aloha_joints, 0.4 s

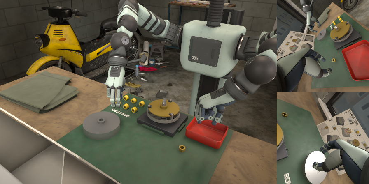R joints 127 22 54 79 43 -15 -49, 626 -112 118, 0 -1 -100, 91 42 0, 42, tips 13 12 104, 20 67 105, 5 67 105, -9 34 55. L joints 136 31 32 80 15 -47 -78, 577 182 128, 0 0 -100, -43 90 0, 17, tips 13 -19 104, 13 -60 106, 6 -36 62, -9 -34 55. Torso joints 631. Base. Camera 1122 312 519, -72 -49 -49, -57 82 1
[2.368, 0.540, 0.564, 1.402, 0.256, -0.824, -1.366, 0.21, 0.013, -0.019, 0.104, 0.013, -0.060, 0.106, 0.006, -0.036, 0.062, -0.009, -0.034, 0.055, 2.208, 0.390, 0.944, 1.382, 0.750, -0.261, -0.862, 0.52, 0.013, 0.012, 0.104, 0.020, 0.067, 0.105, 0.005, 0.067, 0.105, -0.009, 0.034, 0.055, 0.631, 0.000, 0.000, 0.000]

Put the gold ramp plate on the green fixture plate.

[2.367, 0.539, 0.564, 1.399, 0.256, -0.825, -1.366, 0.21, 0.013, -0.019, 0.104, 0.013, -0.060, 0.106, 0.006, -0.036, 0.062, -0.009, -0.034, 0.055, 2.309, 0.337, 1.086, 1.684, 0.877, -0.134, -0.572, 0.53, 0.013, 0.012, 0.104, 0.020, 0.067, 0.105, 0.005, 0.067, 0.105, -0.009, 0.034, 0.055, 0.630, 0.000, 0.000, 0.000]
